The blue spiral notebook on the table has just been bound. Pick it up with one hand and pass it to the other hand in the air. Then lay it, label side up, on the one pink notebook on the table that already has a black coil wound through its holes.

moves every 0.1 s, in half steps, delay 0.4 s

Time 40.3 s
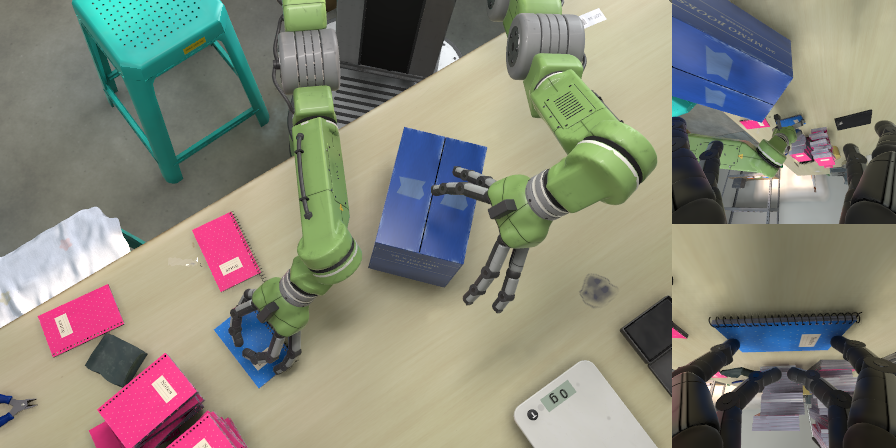C571 R474778291448574458563500423101t518443646i518560647m482511640r482489640e498727395 L553722319451587489522500403126t518599631i518396628m482419644r482581644e585709392

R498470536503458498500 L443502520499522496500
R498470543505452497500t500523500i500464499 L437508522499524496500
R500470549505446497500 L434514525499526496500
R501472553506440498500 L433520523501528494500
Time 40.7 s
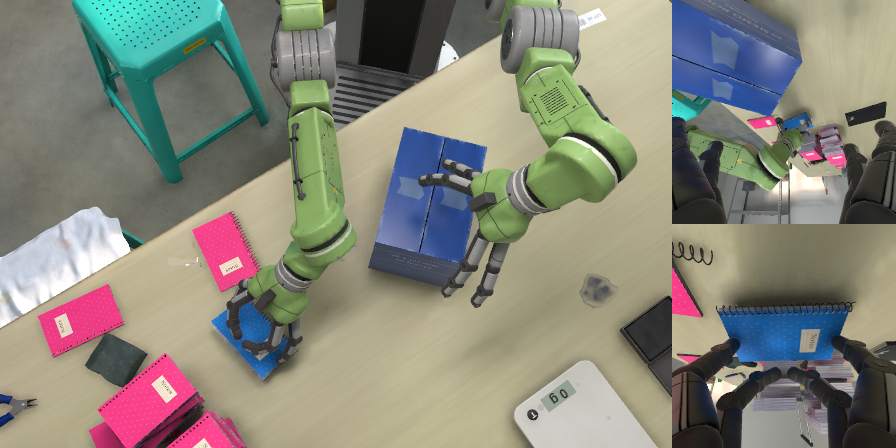C571 R474771295454575453571500430101t518444646i518561647m482511641r482489641e496734401 L546720322452588494514500401126t518599631i518396628m482419644r482581644e581706392

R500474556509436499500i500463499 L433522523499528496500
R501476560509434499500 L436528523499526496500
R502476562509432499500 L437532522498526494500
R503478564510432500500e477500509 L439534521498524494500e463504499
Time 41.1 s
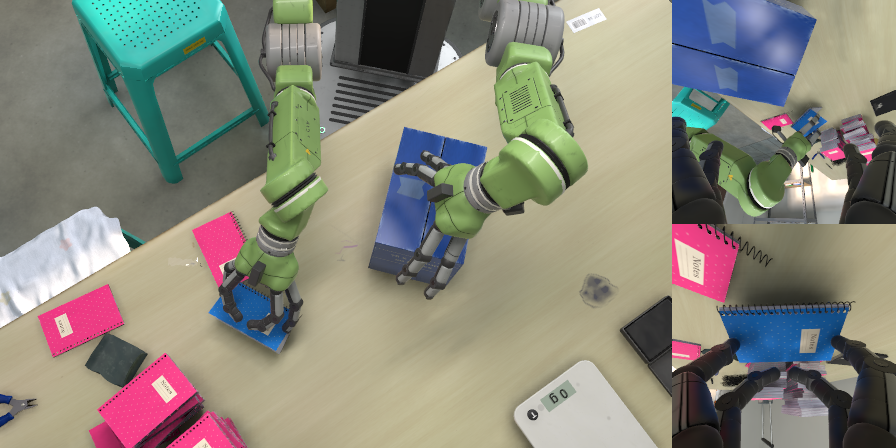C571 R475765302473577443590500457101t518444646i518561647m482512641r482488641e490744411 L534722326455589501497500400126t518599631i518396628m482419644r482581644e575703392

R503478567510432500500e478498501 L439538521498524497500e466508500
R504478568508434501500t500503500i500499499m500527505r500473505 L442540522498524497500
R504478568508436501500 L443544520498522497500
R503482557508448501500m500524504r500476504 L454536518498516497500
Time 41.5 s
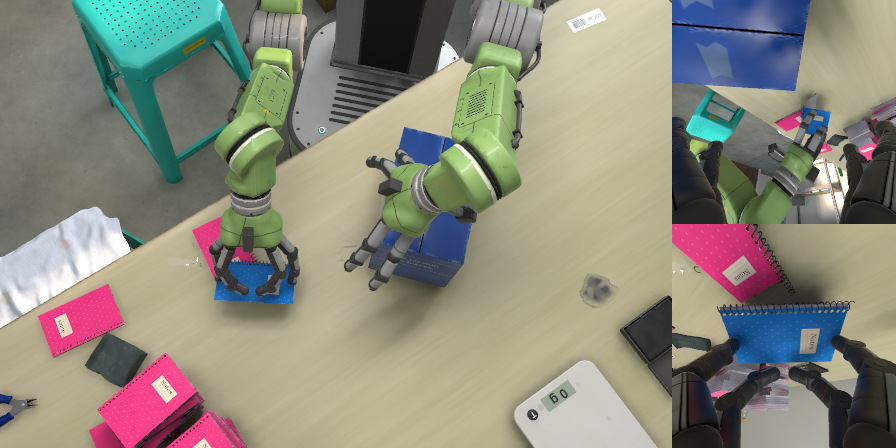C571 R476760315501581441600501502101t518443646i518561647m482512641r482488641e483747419 L520728331460591510477501403126t518599631i518396628m482419644r482581644e567703392

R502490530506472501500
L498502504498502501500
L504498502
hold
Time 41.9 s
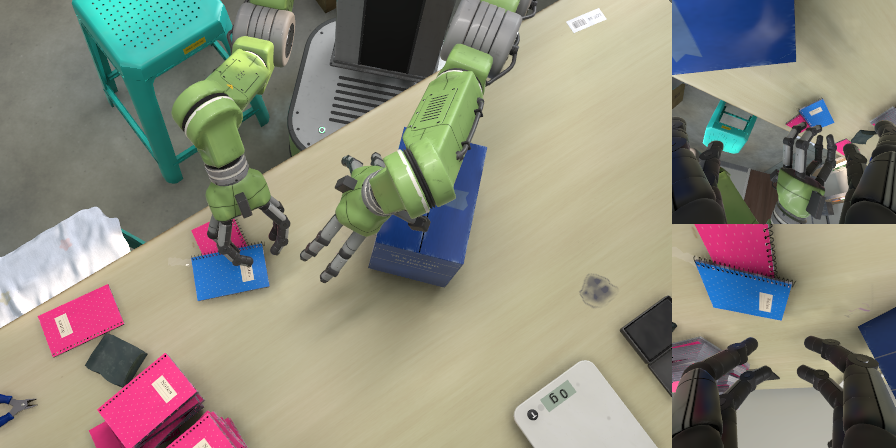C571 R478756328525584451588501547056t518462647i518534647m482529646r482471646e477747421 L508737335465592515461501408126t518599631i518396628m482419644r482581644e560705392

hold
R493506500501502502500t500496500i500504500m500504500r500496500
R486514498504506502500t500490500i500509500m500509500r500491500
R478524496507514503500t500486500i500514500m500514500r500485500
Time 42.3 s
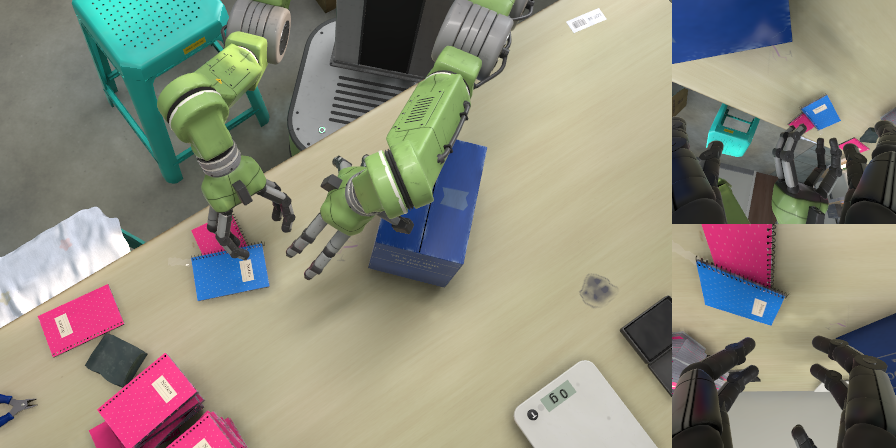C571 R479755332530585457582500557063t518461647i518540647m482539646r482461646e476745421 L505739336466593516458500409126t518599631i518396628m482419644r482581644e558706392

R469530495509518506500t500483500i500517500m500518500r500482500
R464534494511522509500t500482500i500519500m500519500r500481500
R464534494514526510500t500482500i500519500m500519500r500481500
R465536493516528508500t500486500i500516500m500516500r500485500
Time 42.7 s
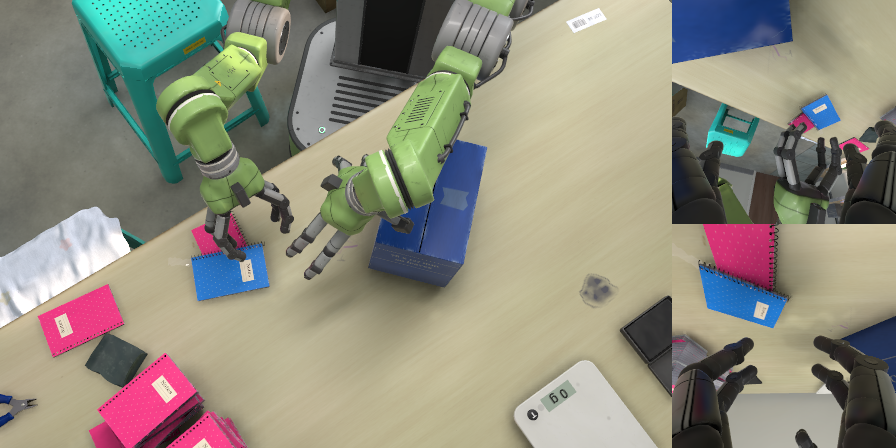C571 R477756332529586457583500556070t518457647i518543647m482543647r482457647e476745421 L505739336466593516458500409126t518599631i518396628m482419644r482581644e558706392

R468536493516528506500
R474532494515526507500t500496500
R479530495513524505500
R489524498511518505500
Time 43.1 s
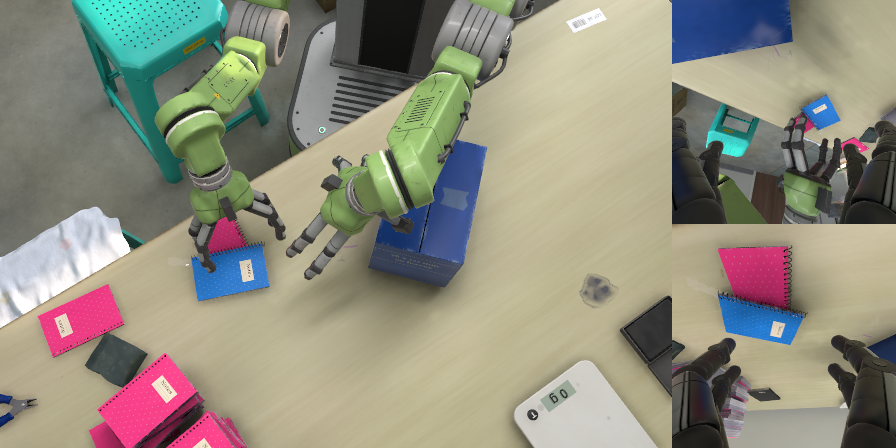C571 R470763330518590461590500543113t518435647i518564647m482564647r482435647e475745420 L505739336466593516458500409126t518599631i518396628m482419644r482581644e558706392

R496516501507512503500
R500508503
hold
hold
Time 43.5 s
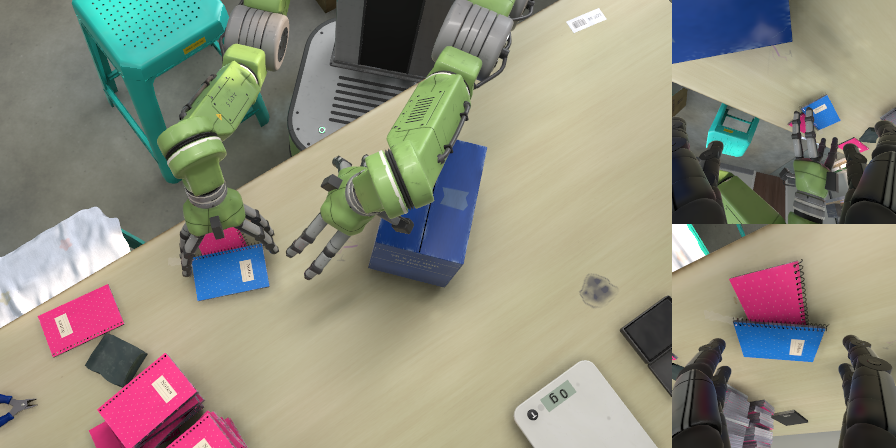C571 R463771329509595469597500525126t518426647i518574647m482575647r482426647e475744417 L505739336466593516458500409126t518599631i518396628m482419644r482581644e558706392

hold
hold
R503498500
R504498499
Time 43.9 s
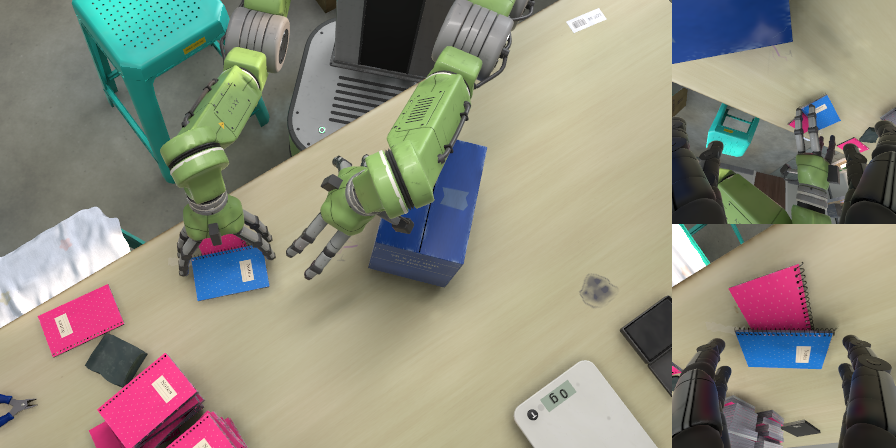C571 R463773329506596471598500520126t518426647i518574647m482575647r482426647e476744416 L505739336466593516458500409126t518599631i518396628m482419644r482581644e558706392

R504498499
hold
hold
Rt500495497i500506497m500506497r500494497
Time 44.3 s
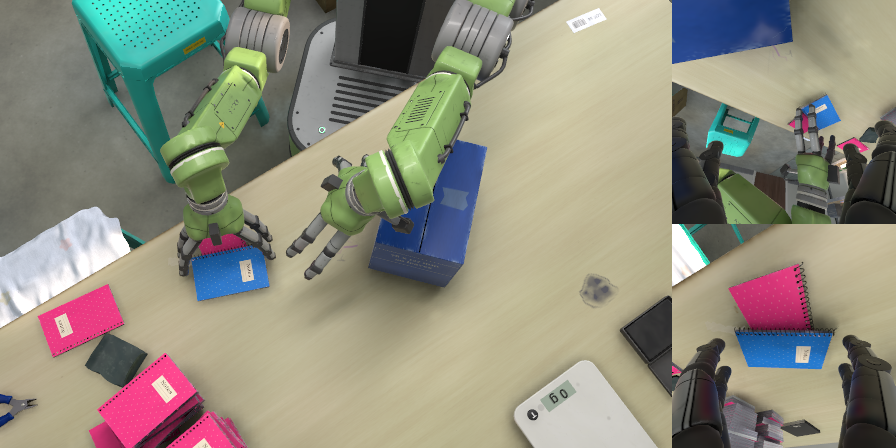C571 R463773329506596471598500520126t518426647i518574647m482575647r482426647e476744416 L505739336466593516458500409126t518599631i518396628m482419644r482581644e558706392

Rt500483490i500513494r500493497
Rt500481488i500513493
Rt500483488i500513493
Rt500490492i500512492
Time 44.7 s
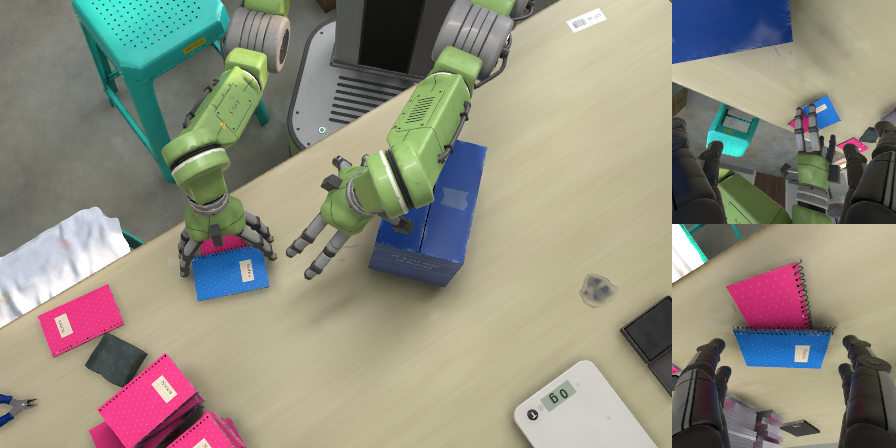C571 R463773329506596471598500520126t518426647i518574647m482575647r482426647e476744416 L505739336466593516458500409126t518599631i518396628m482419644r482581644e558706392

Rt500495496i500512492
Rt500497498i500510492
Ri500508493
hold
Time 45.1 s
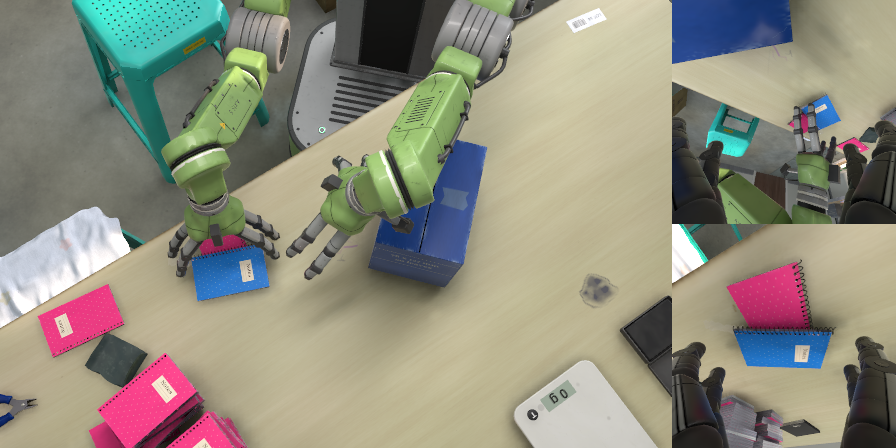C571 R463773329506596471598500520126t518406634i518589640m482580644r482420644e476744416 L505739336466593516458500409126t518599631i518396628m482419644r482581644e558706392

hold
R500506500500500497500i500505495
R498516501501498494500
R498524501501498494500
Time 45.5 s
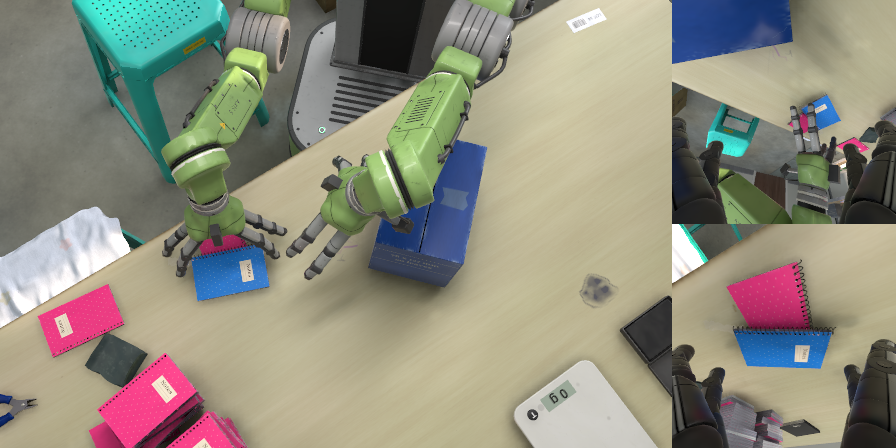C571 R463773329506596471598500520126t518402631i518598633m482580644r482420644e476744416 L505739336466593516458500409126t518599631i518396628m482419644r482581644e558706392

R498528501501498494500
R498528501i500505495
R498524501
R501516502
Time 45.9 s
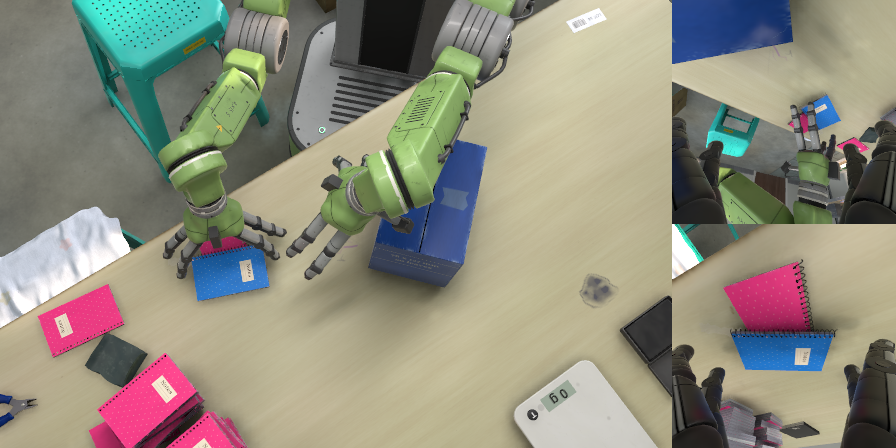C571 R463776328509596472598497521126t518401631i518598633m482580644r482420644e475744416 L505739336466593516458500409126t518599631i518396628m482419644r482581644e558706392

R501510502i500505495
hold
hold
Ri500505495
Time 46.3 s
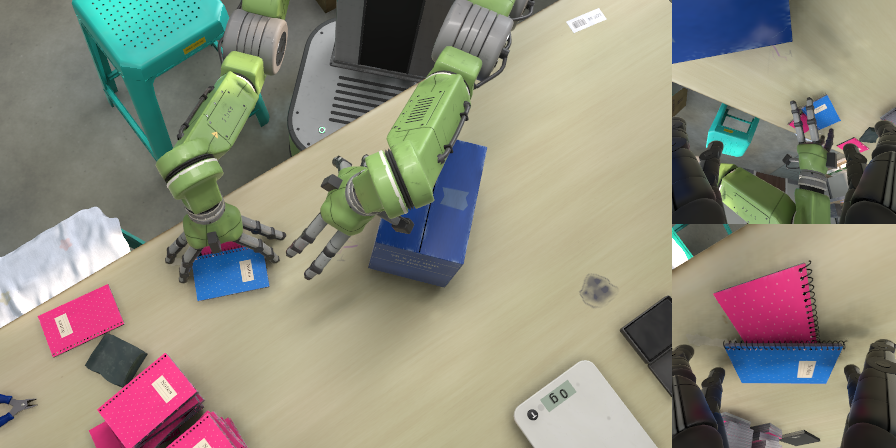C571 R462782328511596473598495521126t518401631i518599633m482580644r482420644e475746416 L505739336466593516458500409126t518599631i518396628m482419644r482581644e558706392

hold
Rm500494503r500505502
Ri500505495m500495502r500505501
Rm500490504r500510504
Rm500492502r500510503
Ri500505495m500492502r500511503
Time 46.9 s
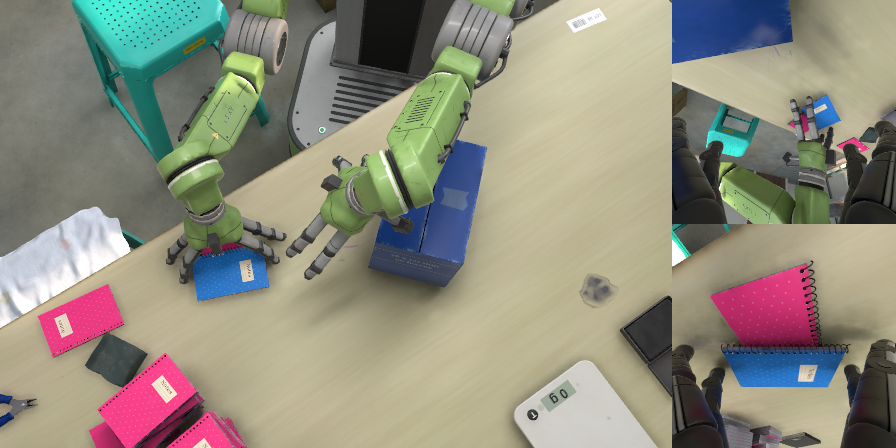C571 R463782328511596472598495521126t518401631i518599632m482580644r482420644e475747417 L505739336466593516458500409126t518599631i518396628m482419644r482581644e558706392

Rm500494501
Rm500491502r500509502
Ri500505495m500490503r500513503
Rr500515503
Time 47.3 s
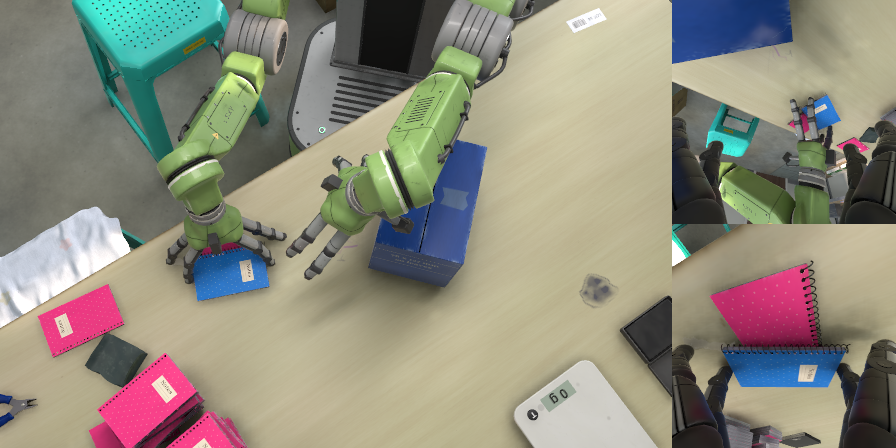C571 R463782328511596472598495521126t518402631i518600632m482571648r482429647e475747417 L505739336466593516458500409126t518599631i518396628m482419644r482581644e558706392

Ri500505495
Ri500505495m500490503r500513503
Ri500505495m500488503
hold
R501498502
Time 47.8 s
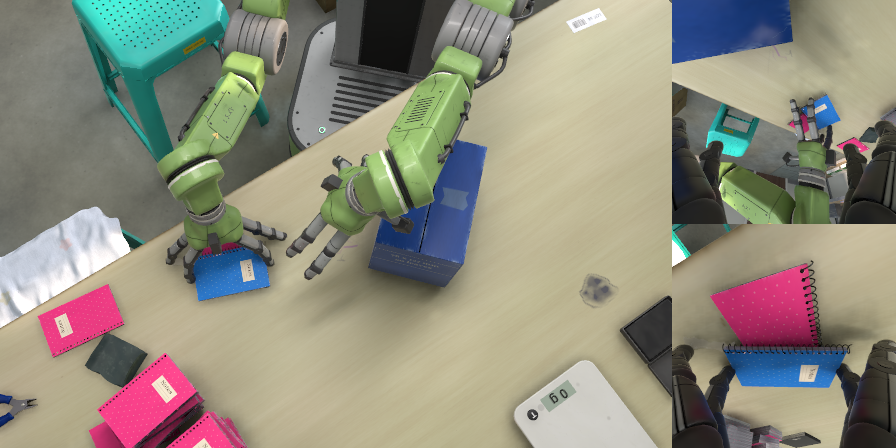C571 R462782328510596472598495521126t518401631i518600631m482570647r482432648e475747417 L505739336466593516458500409126t518599631i518396628m482419644r482581644e558706392

R501488502500498500500 L499500498
R501478502500496500500 L497504495
R501466504500494500500 L493508490
R503456505498490501500i500504496 L492510489500498500500
R505452507497478502500 L488514486
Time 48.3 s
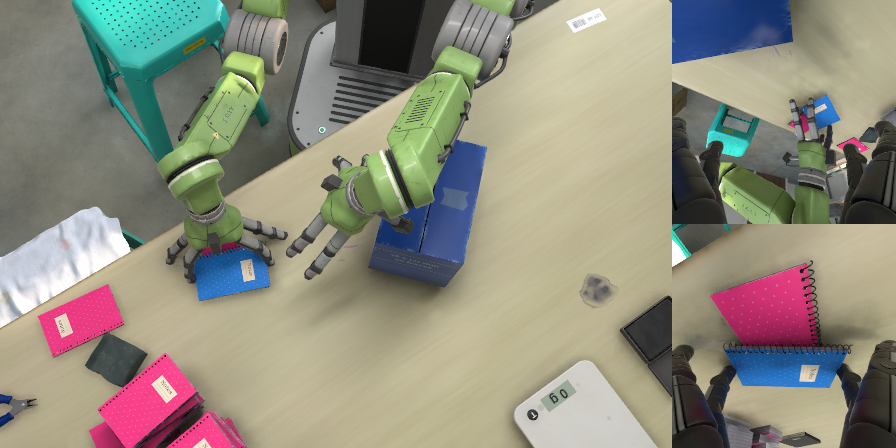C571 R463781328511595472597496522126t518401631i518602630m482569647r482434648e475746416 L505739336466593516458500409126t518599631i518396628m482419644r482581644e558706392

R507454507495466503500 L486516483498496501500
R507456507494456502500 L485518482498496501500
R509458509493448500500i500502498 L485518479498496501500
R511462509492442499500 L485518479498496501500
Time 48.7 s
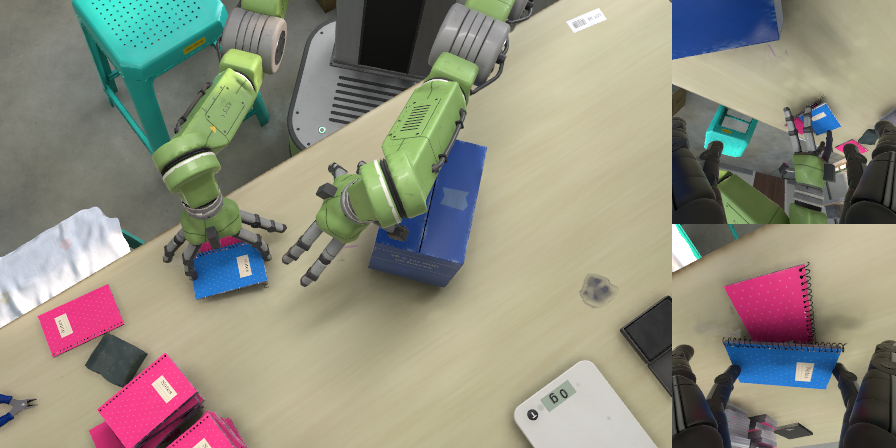C571 R463775329512595472596496527126t518401631i518603629m482566648r482438649e474744416 L503741334466593516458501409126t518599631i518396628m482419644r482581644e557707390

R514466510492440496500 L486518480
R517470510492442496500 L486516480497496500500
R517470510492444496500 L487514482
R516470508495454496500 L490514485500496500500
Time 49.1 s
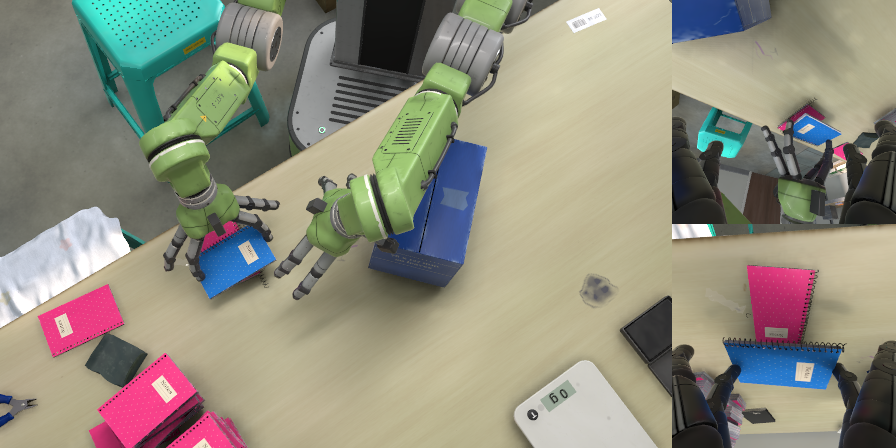C571 R464766330520594473582500557126t518401631i518603628m482566648r482438649e473740415 L499745329465593515460500408126t518599631i518396628m482419644r482581644e554708387

R513472508498464497500 L492512489
R512476506499474498500 L494508492
R509480506499482498500 L497504495
hold
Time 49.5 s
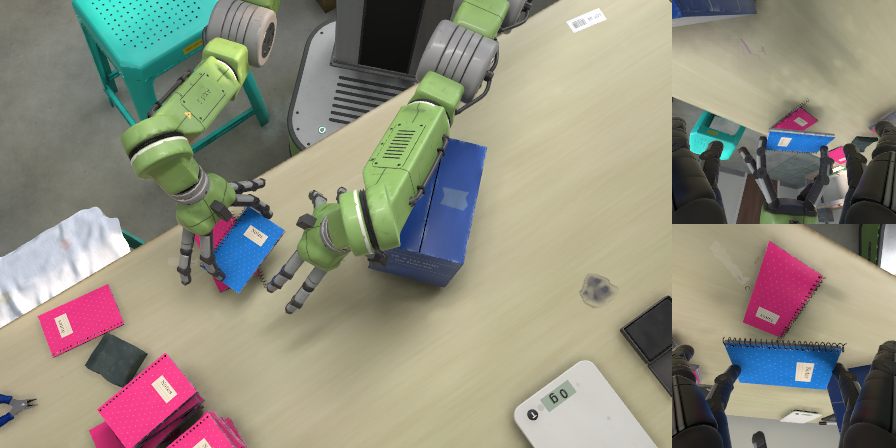C571 R468760332533592479550502587126t518401631i518603628m482566648r482438649e470733413 L496749325466593514462500407126t518599631i518396628m482419644r482581644e552707383

R502494503
hold
hold
hold
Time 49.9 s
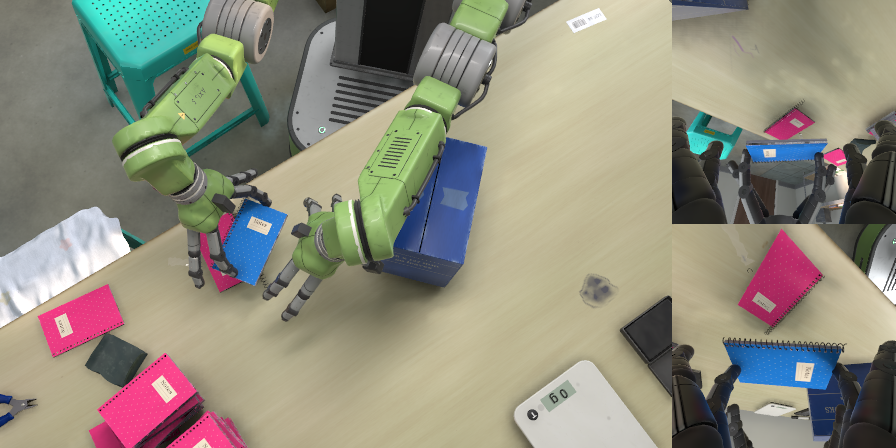C571 R470756333537591483538502593126t518401631i518603628m482566648r482438649e470729411 L495751323465593514463501407126t518599631i518396628m482419644r482581644e551707382

hold
hold
L505498504
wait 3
L491504504503502498500
L480512507505502494500
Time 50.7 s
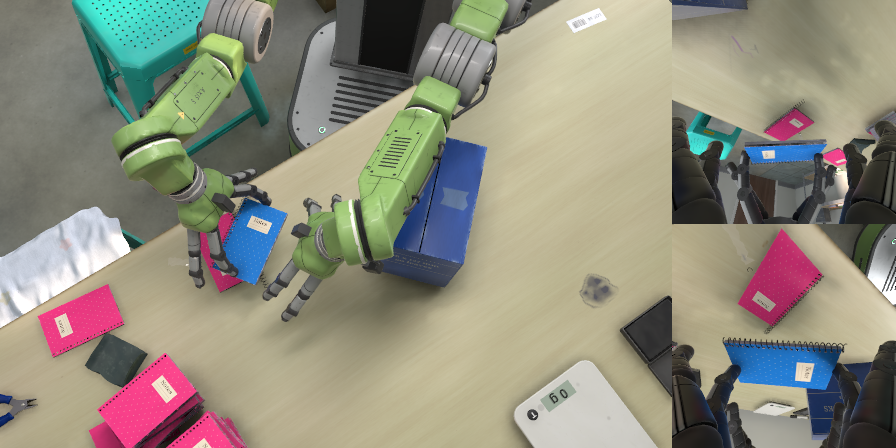C571 R470756333537591483538502593126t518401631i518603628m482566648r482438649e469728411 L495751323465593514463500407126t518599631i518396628m482419644r482581644e551707382

Re499498496 L469518508507502490500e468472483
L465522510506502488500
L465516513503500490500
L470510514498500494500
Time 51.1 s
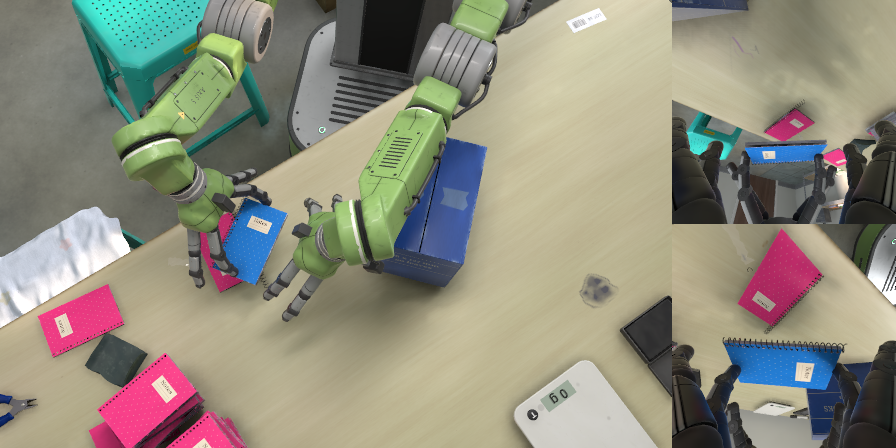C571 R470756333537591483538502593126t518401631i518604628m482566648r482438649e469728411 L494751323466593515463501407126t518599631i518396628m482419644r482581644e551706382

L482506513
L490502510
L496500505
hold
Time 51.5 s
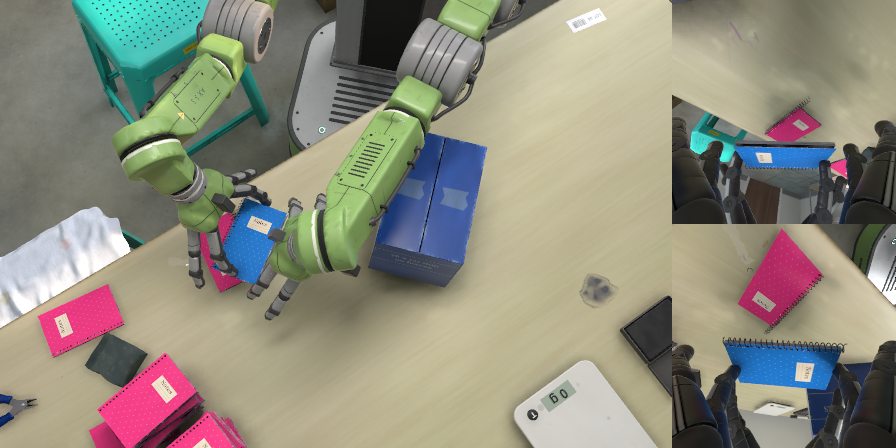C571 R470756333537591483538502593126t518401631i518604628m482566648r482438649e469728411 L487756325473594520462509408126t518599631i518396628m482419644r482581644e544699379

hold
hold
hold
hold
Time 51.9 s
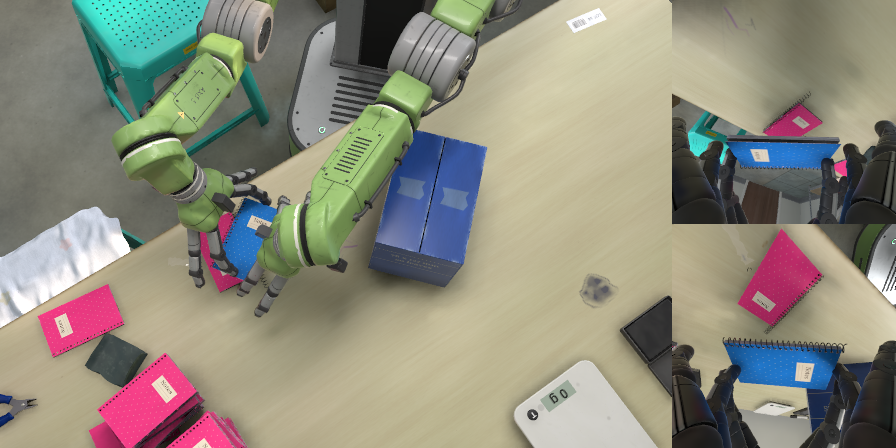C571 R470756333537591483538502593126t518401631i518604628m482566648r482438649e469728411 L484757326474595519462508408126t518599631i518396628m482419644r482581644e541698380

L505498507
L506498508
hold
L506498505
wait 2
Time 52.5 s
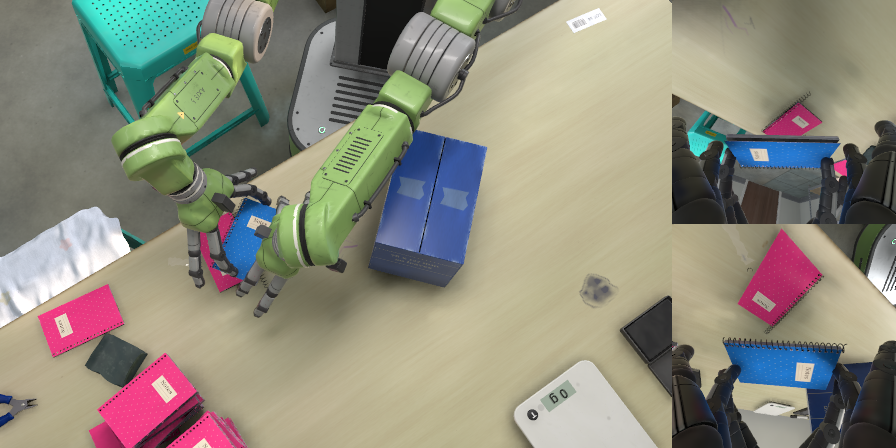C571 R470756333537591483538502593126t518401631i518604628m482566648r482438649e469728411 L484757326474595519462508408126t518599631i518396628m482419644r482581644e541699380

Lm500504501r500496501
Lm500510504r500490504
Lm500511504r500489504
Lm500511504r500489504
Lm500508502r500492502
Lm500508501r500491502
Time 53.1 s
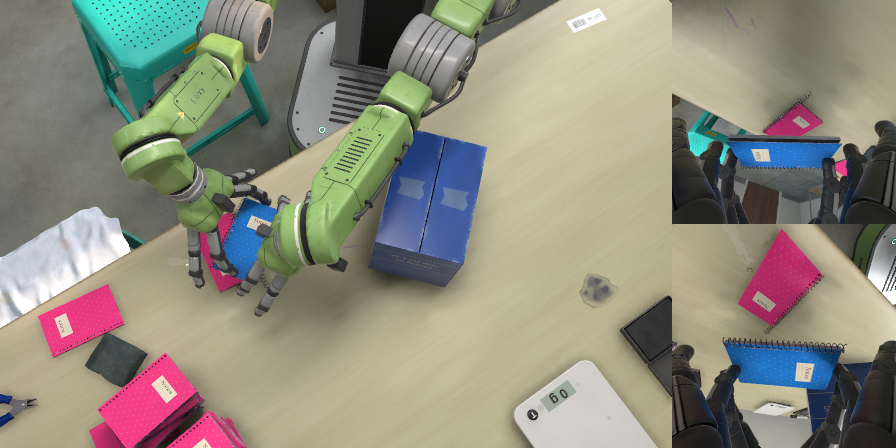C571 R470756333537591483538502593126t518401631i518604628m482566648r482438649e469728411 L484757326474595519462508408126t518599631i518396628m482420644r482580644e541699380

Lm500509502r500490503
Lm500512503
Lm500517504
hold
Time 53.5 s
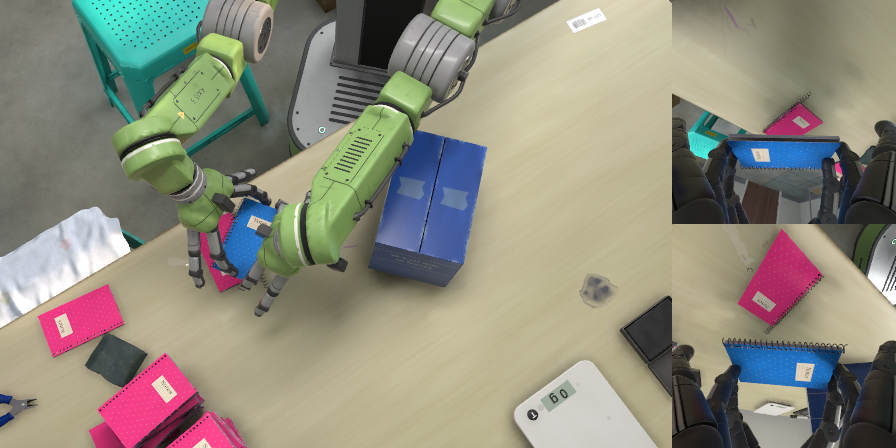C571 R470756333537591483538502593126t518401631i518604628m482566648r482438649e469728411 L484757326474595519462508408126t518599631i518396628m482430648r482571647e541699380

Lm500515503r500489502
hold
Rm500501501r500500501
Rm500504500r500496500
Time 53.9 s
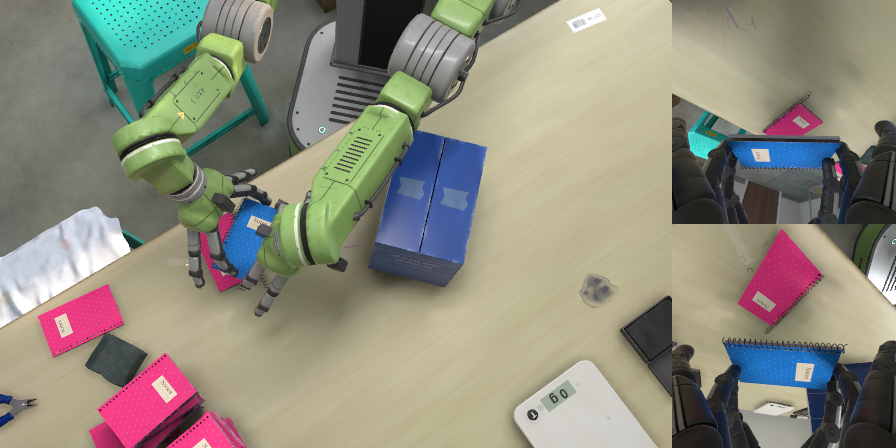C571 R470756333537591483538502593126t518401631i518604628m482565648r482438649e469728411 L484757326474595519462508408126t518599631i518396628m482432648r482571647e541699380

Rm500505499
Rm500509497r500492498
Rm500511496r500489496
Rm500510496r500488496
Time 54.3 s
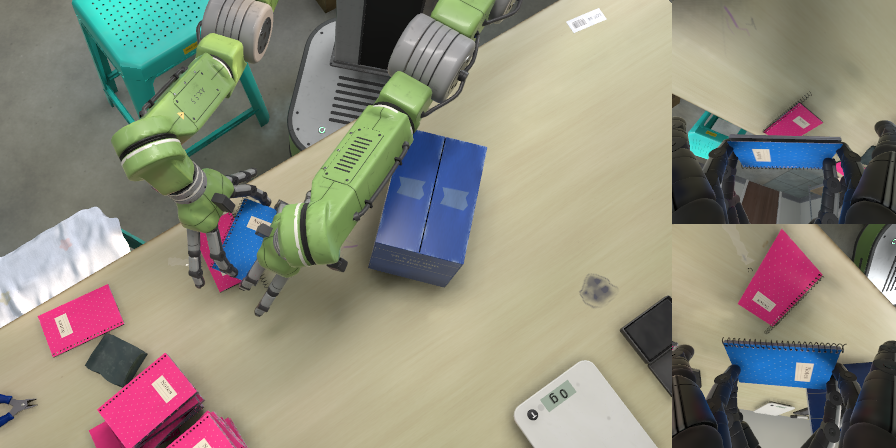C571 R470756333537591483538502593126t518401631i518604628m482565649r482437649e469728411 L484757326474595519462508408126t518599631i518396628m482433648r482571646e541699380

Rr500490496
hold
hold
hold
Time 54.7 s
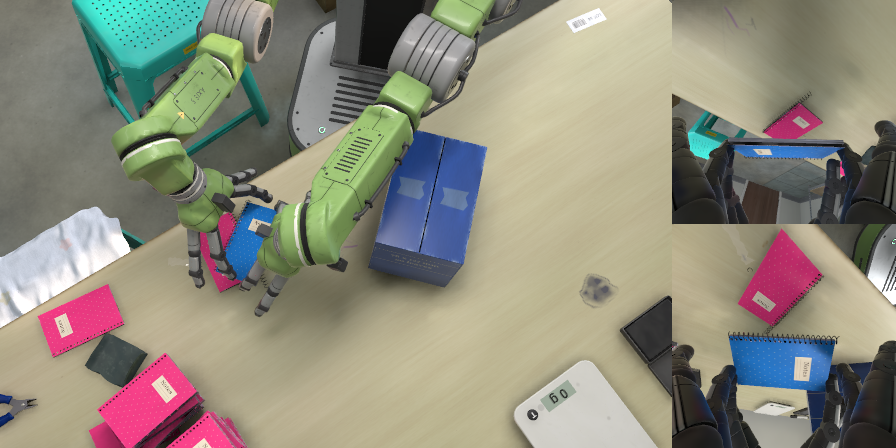C571 R470756333537591483538502593126t518401631i518604628m482574647r482430648e469728411 L484757326474595519462508408126t518599631i518396628m482433648r482572646e541699380

R492486506502500499500 Le500508500
R476472512504500499500 L505498504
R449466519 L516502501498498501500
R425470526502498503500 L523504501497490502500
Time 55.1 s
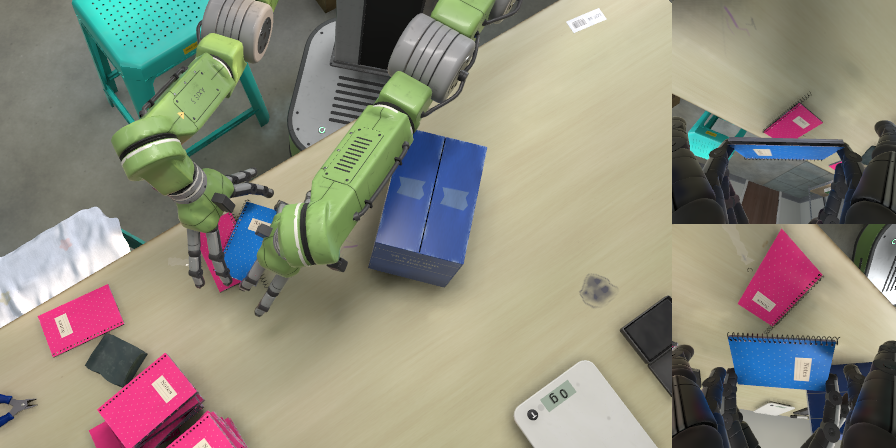C571 R470756333537591483538502593126t518401631i518604628m482580644r482420644e469728411 L484757326474595519462508408126t518599631i518396628m482433648r482572646e541699380

R405478533502498506500 L512512511497472500500
R399486534503498508500 L490516524497454500500
R403492532503500508500e459458507 L469522536496442501500
R415492528502500506500e463460507 L460526540496438501500
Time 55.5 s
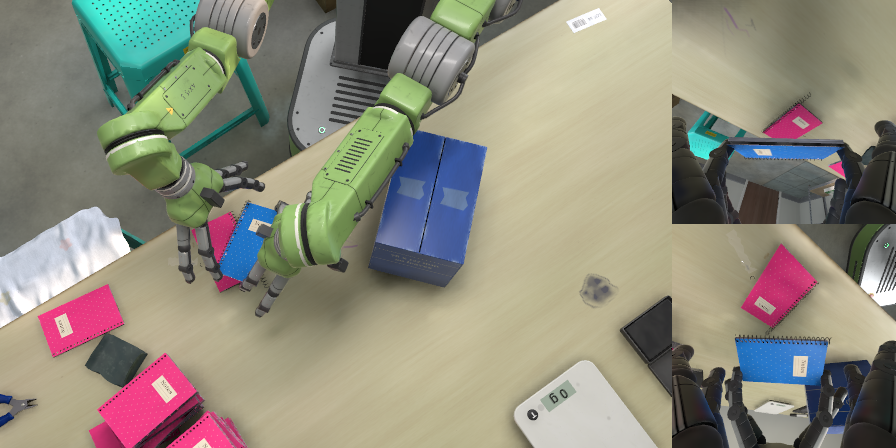C571 R465752335537591485538500593126t518401631i518604628m482580644r482420644e467723411 L485757326474595518462507408126t518599631i518396628m482433648r482572646e542702380

R437490522501500504500 L454528540496438501500
R460494516 L453532538496442501500
R481496508 L459534532496448501500
L465536527497456500500
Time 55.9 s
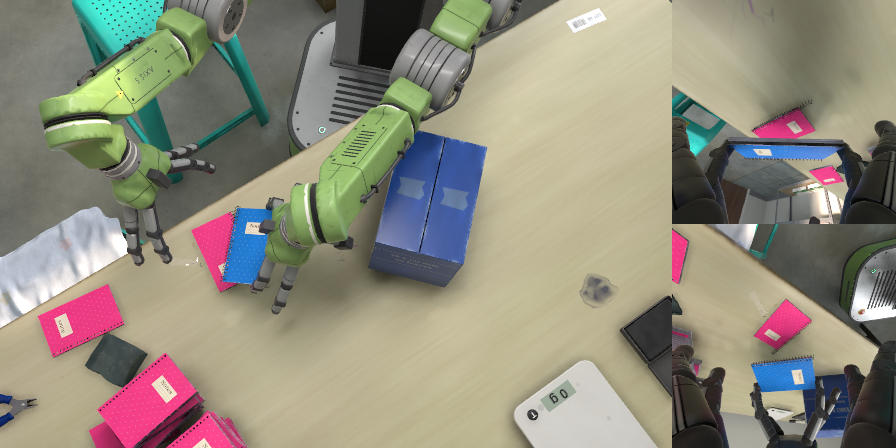C571 R442749342534593487537500593126t518401631i518604628m482580644r482420644e456713415 L482761330470595505496504400126t518599631i518396628m482433648r482572646e543722390

L478532518497470500500
R503496500501500502500 L489526512498484501500
L499516506
L501504502500498500500
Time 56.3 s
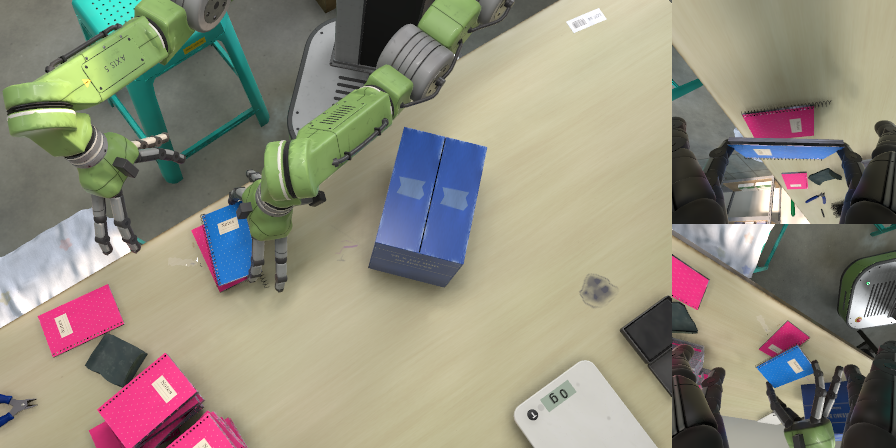C571 R434748344533594487537500593126t518401631i518604628m482580644r482420644e454711415 L474767336471595491532501405126t518599631i518396628m482433648r482572646e540731397

hold
hold
hold
hold
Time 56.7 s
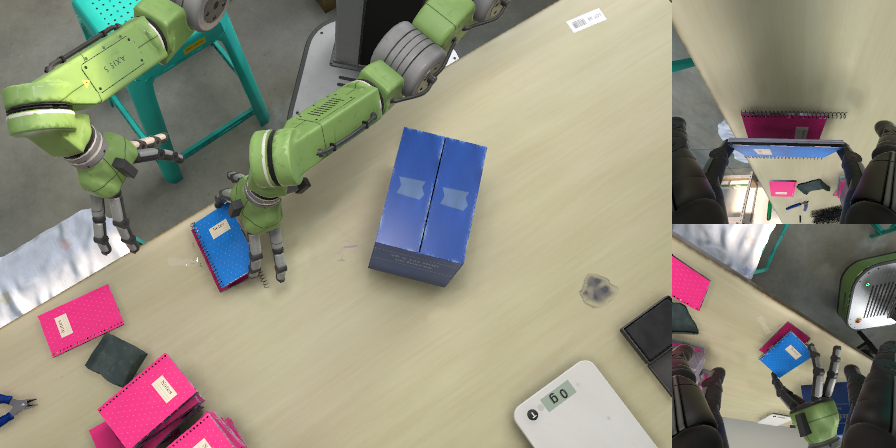C571 R434748344532594488537500593126t518401631i518604628m482580644r482420644e454710415 L470773338472595486545500411126t518599631i518396628m482433648r482572646e539735401

L501498502
L500498500
hold
R502498503
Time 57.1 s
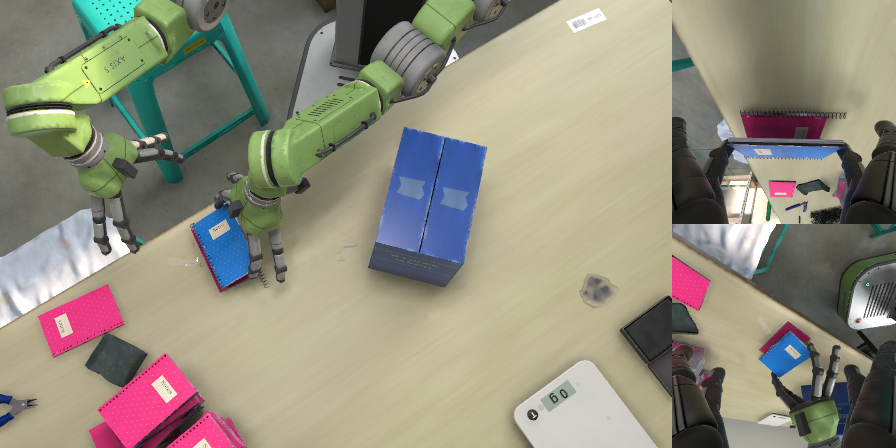C571 R434748344532594488537499593126t518401631i518604628m482580644r482420644e454710415 L470773338473595486546500411126t518599631i518396628m482433648r482572646e539734401

L503498500
hold
L503506500
L504520502
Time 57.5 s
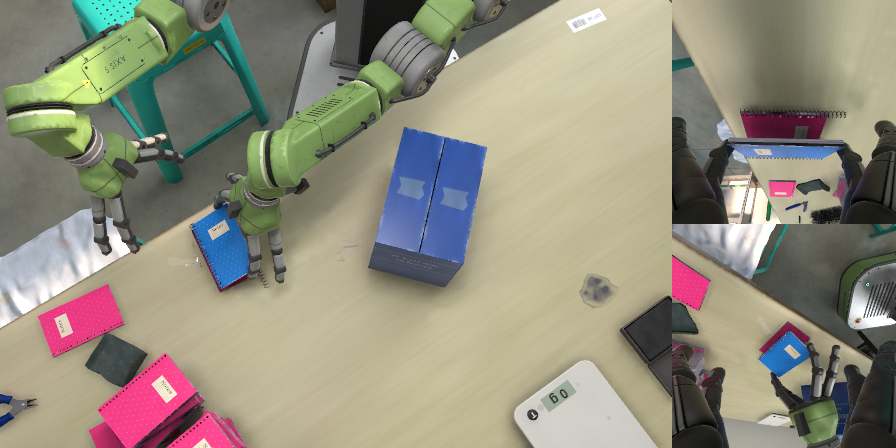C571 R434748344532594488537499593126t518401631i518604628m482580644r482420644e454710415 L470773337473595486546500411126t518599631i518396628m482433648r482572646e538734401

L504532502
L504538502
L504536502
L504526502
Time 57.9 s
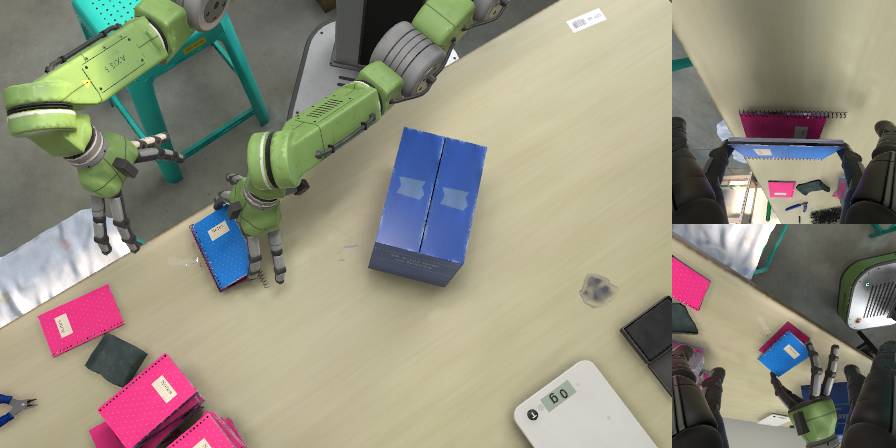C571 R434748344532594488537499593126t518401631i518604628m482580644r482420644e454710415 L470774337473595486546500411126t518599631i518396628m482433648r482572646e538734401

L503512500
hold
L504502502
hold
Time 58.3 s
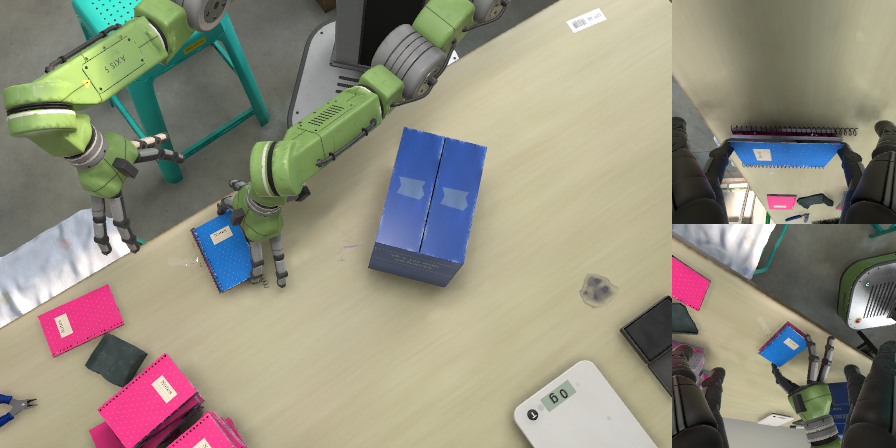C571 R434748344532594488537499593126t518401631i518604628m482580644r482420644e454710415 L470782337473595486546500411126t518599631i518396628m482433648r482572646e539737401

hold
Lm500498500r500507498
Lm500495499r500510496
Lr500512495
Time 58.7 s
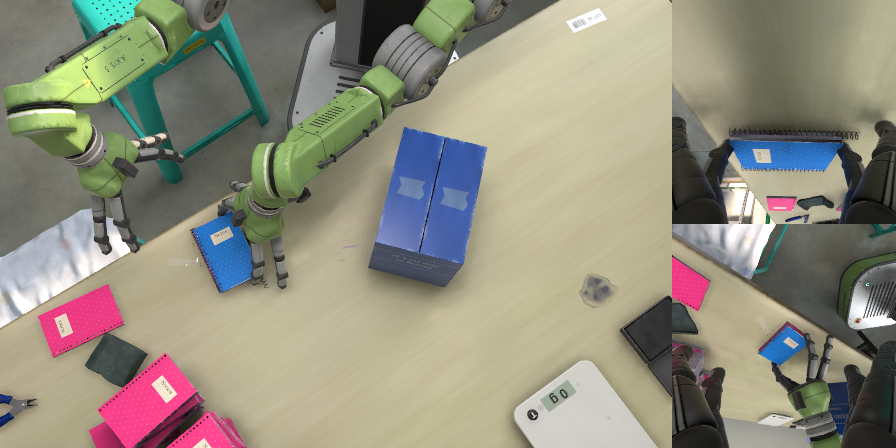C571 R434748344532594488537499593126t518401631i518604628m482580644r482420644e454710415 L471782337472595486546500411126t518599631i518396628m482433648r482572646e540738402

Lm500495499r500510496
Lm500496499r500502499
Lm500496499r500498501
Lm500494498r500496502
